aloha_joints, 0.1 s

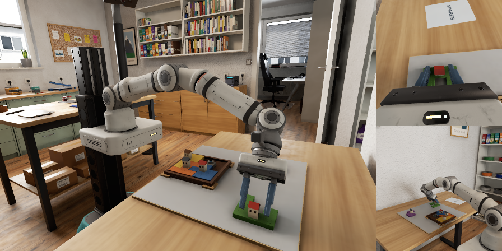R joints 3 71 44 134 -65 101, 820 -179 45, 8 -65 -75, -99 -12 0, 46. Torso joints 411. Base. Camera 964 -606 368, -59 76 -27, 79 61 -4
[0.045, 1.242, 0.765, 2.344, -1.141, 1.757, 0.42, 0.411, 0.000, 0.000, 0.000]

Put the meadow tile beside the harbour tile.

[0.045, 1.243, 0.765, 2.343, -1.139, 1.758, 0.06, 0.411, 0.000, 0.000, 0.000]
